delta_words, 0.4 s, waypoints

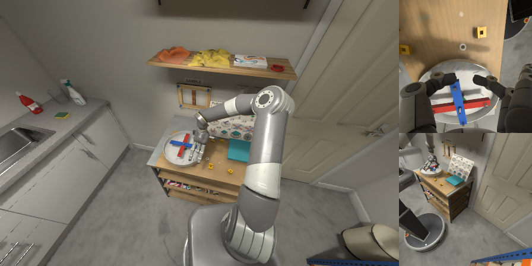R 15 786 565, -2 100 -7, -39 -7 -92, 33, tips 0 -31 159, 30 122 159, 0 25 160, -30 125 157. Base. Camera 1759, 0 74 67, 100 0 0

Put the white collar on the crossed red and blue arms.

R right 30 down 10 near 10 ccw 3 close 1t500501499i500502498m500502500r500500500 B500500500
